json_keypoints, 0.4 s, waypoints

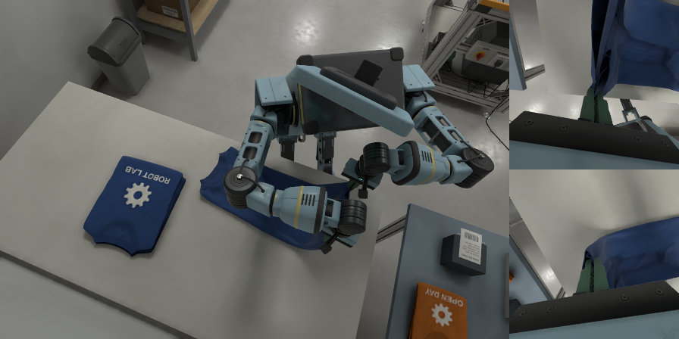R 519 -138 209, 6 -6 -100, -60 -80 1, 3. L 350 -11 211, -1 0 -100, -60 -80 1, 4. Base. Camera 679 -436 1159, -41 10 -91, 15 99 4
{"right": {"points": [512.4, -131.2, 328.6, 526.4, -129.0, 208.9, 512.4, -147.7, 209.2]}, "left": {"points": [351.5, -10.4, 330.8, 343.2, -20.3, 210.9, 357.5, -1.5, 210.7]}, "base": [0.0, 0.0, 0.000]}

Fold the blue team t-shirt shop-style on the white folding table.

{"right": {"points": [512.4, -131.2, 328.7, 525.4, -130.3, 209.0, 513.4, -146.3, 209.2]}, "left": {"points": [351.4, -10.5, 330.8, 344.2, -18.9, 210.9, 356.4, -2.8, 210.8]}, "base": [-9.2, -11.2, -0.002]}
